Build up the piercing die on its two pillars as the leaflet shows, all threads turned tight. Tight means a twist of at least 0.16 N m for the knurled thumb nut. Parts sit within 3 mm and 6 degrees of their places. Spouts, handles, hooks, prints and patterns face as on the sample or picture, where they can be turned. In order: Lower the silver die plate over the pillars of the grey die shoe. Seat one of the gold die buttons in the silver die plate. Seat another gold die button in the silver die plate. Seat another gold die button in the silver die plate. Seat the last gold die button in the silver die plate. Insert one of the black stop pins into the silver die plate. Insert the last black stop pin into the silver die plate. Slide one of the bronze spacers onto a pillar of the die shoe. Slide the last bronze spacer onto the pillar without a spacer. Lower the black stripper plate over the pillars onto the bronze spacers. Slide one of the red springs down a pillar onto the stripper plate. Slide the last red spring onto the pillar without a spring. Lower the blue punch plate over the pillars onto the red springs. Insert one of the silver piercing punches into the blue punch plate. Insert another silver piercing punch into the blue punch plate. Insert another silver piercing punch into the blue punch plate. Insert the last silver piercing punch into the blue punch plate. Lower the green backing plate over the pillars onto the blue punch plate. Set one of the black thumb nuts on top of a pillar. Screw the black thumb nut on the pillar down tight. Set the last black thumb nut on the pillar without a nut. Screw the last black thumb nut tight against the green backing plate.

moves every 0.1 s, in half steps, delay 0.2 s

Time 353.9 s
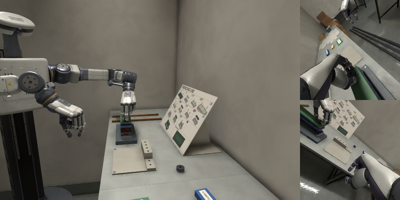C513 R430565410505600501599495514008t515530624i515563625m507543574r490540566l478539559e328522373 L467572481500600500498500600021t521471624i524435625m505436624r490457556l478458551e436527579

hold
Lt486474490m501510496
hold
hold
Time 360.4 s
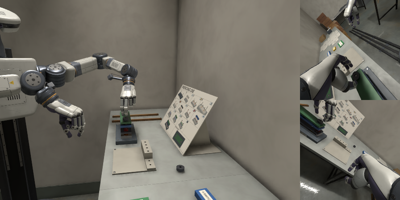C513 R430565409505600500599495514008t515530624i515563625m507543574r490540566l478539559e339522353 L467564481500600500497500600045t516483624i524424626m506423625r490460566l478461559e417501565

hold
R529502491500498500500 L522500476500498500500
R563506480501496502500 L545500450500494500500
R597510469499494503500 L570502425500490500500
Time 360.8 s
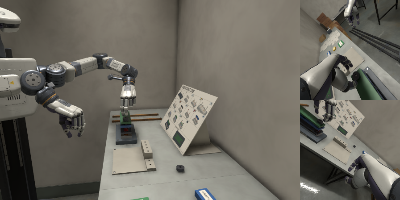C513 R430565409505600500599495514008t515530624i515563625m507543574r490540566l478539559e340522353 L468564480500600500497500600045t516483624i524424626m506423625r490460566l478461559e418502564

R614512463499492504500 L583504412500490500500
R619510459499492503500 L587500407500490500500
R617508460501492502500 L586498407500488500500
R608508463498492501500 L577498414499488498500
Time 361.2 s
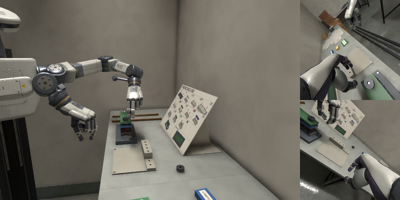C513 R451567402502600500598498519008t515530624i515563625m507543574r490540566l478539559e351524363 L483564464499600500491500600045t516483624i524424626m506423625r490460566l478461559e434510553

R593510470498494501500e569496602 L568500423499490498500
R569508478498496501500e553488592 L556500438499492498500
R536502488 L534498462
hold
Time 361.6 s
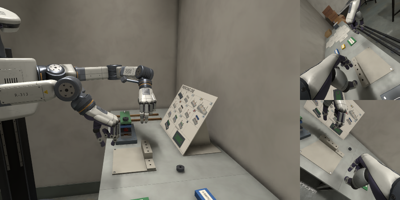C513 R467569397500600500597500523008t515530624i515563625m507543574r490540566l478539559e364524382 L495564451499600500485500599045t516483624i524424626m506423625r490460566l478461559e447522539

hold
R500498500499500498500 L498500501
hold
hold
